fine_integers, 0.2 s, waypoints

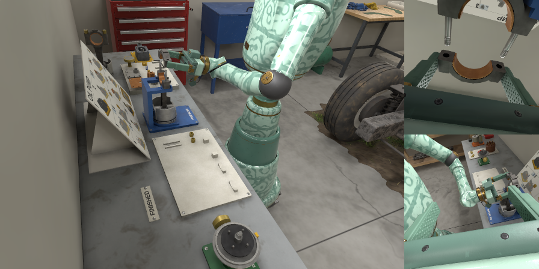R 365 -49 450, -17 90 -40, 98 21 6, 110. L 478 205 249, 93 27 25, -28 96 0, 96. Base. Camera 460 1061 612, -12 -77 -63, -99 9 8
36498,-4866,45003,-12880,-16593,-9135,11000,47794,20532,24870,-1809,13060,2422,9553,0,0,0

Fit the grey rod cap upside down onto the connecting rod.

36472,-4879,45013,-12878,-16598,-9140,11000,48329,20614,23685,-1803,13036,2427,8544,11,-64,-1
